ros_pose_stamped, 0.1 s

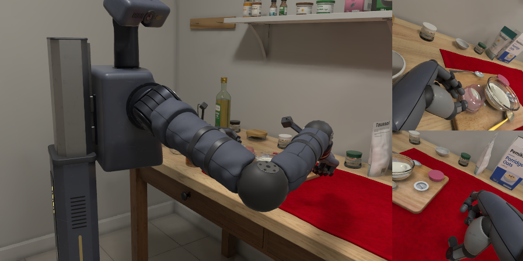R 520 -262 838, -1 36 -93, 95 30 10, 34, tips 16 13 110, 15 81 110, 6 44 74, -10 40 66, -22 39 60. L 529 153 825, 19 -88 -43, -98 -22 0, 8, tips 15 -26 124, 20 -49 123, 4 -50 121, -10 -40 66, -21 -39 60. Base. Camera -241 -1083 1230, 42 88 -23, 90 -43 2
right_pose: {position: {x: 0.5205, y: -0.2616, z: 0.8384}, orientation: {x: -0.573, y: -0.798, z: -0.147, w: 0.114}}
right_gripper: {position: 0.0339}
right_thumb: {thumb_x: 0.0155, thumb_y: 0.0131, thumb_z: 0.1102}
right_index: {index_x: 0.0154, index_y: 0.0805, index_z: 0.1105}
right_middle: {middle_x: 0.0060, middle_y: 0.0436, middle_z: 0.0744}
right_ring: {ring_x: -0.0098, ring_y: 0.0400, ring_z: 0.0663}
right_little: {little_x: -0.0215, little_y: 0.0389, little_z: 0.0596}
left_pose: {position: {x: 0.5289, y: 0.1532, z: 0.8246}, orientation: {x: 0.660, y: -0.528, z: 0.416, w: 0.336}}
left_gripper: {position: 0.0081}
left_thumb: {thumb_x: 0.0150, thumb_y: -0.0264, thumb_z: 0.1245}
left_index: {index_x: 0.0202, index_y: -0.0492, index_z: 0.1227}
left_middle: {middle_x: 0.0040, middle_y: -0.0498, middle_z: 0.1215}
left_ring: {ring_x: -0.0096, ring_y: -0.0403, ring_z: 0.0658}
left_little: {little_x: -0.0209, little_y: -0.0386, little_z: 0.0599}
base: {forward: 0.0000, left: 0.0000, turn_left: 0.000}

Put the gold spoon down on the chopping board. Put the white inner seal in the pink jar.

right_pose: {position: {x: 0.5350, y: -0.2234, z: 0.8359}, orientation: {x: -0.548, y: -0.816, z: -0.141, w: 0.117}}
right_gripper: {position: 0.0337}
right_thumb: {thumb_x: 0.0155, thumb_y: 0.0130, thumb_z: 0.1102}
right_index: {index_x: 0.0152, index_y: 0.0806, index_z: 0.1103}
right_middle: {middle_x: 0.0060, middle_y: 0.0439, middle_z: 0.0747}
right_ring: {ring_x: -0.0103, ring_y: 0.0404, ring_z: 0.0661}
right_little: {little_x: -0.0213, little_y: 0.0389, little_z: 0.0597}
left_pose: {position: {x: 0.5289, y: 0.1532, z: 0.8247}, orientation: {x: 0.660, y: -0.528, z: 0.416, w: 0.336}}
left_gripper: {position: 0.0080}
left_thumb: {thumb_x: 0.0149, thumb_y: -0.0267, thumb_z: 0.1245}
left_index: {index_x: 0.0201, index_y: -0.0489, index_z: 0.1229}
left_middle: {middle_x: 0.0039, middle_y: -0.0502, middle_z: 0.1221}
left_ring: {ring_x: -0.0096, ring_y: -0.0405, ring_z: 0.0652}
left_little: {little_x: -0.0207, little_y: -0.0386, little_z: 0.0599}
